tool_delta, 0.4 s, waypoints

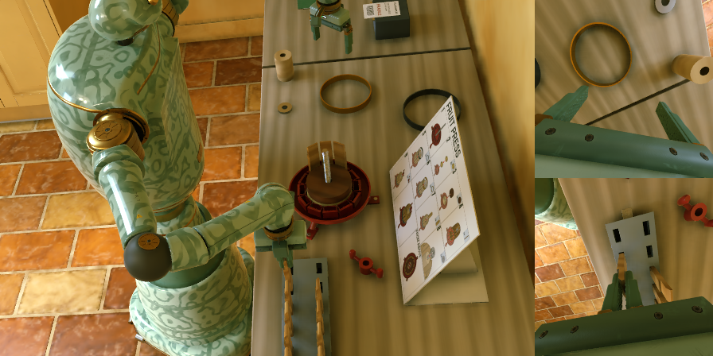R -140 1348 952, 1 100 0, 100 -1 -3, 7. L 12 1337 1714, 0 100 0, -74 0 67, 110. Base. Camera 1489, -10 74 67, 99 13 0

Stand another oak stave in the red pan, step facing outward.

R541527450503500540493 L500500500
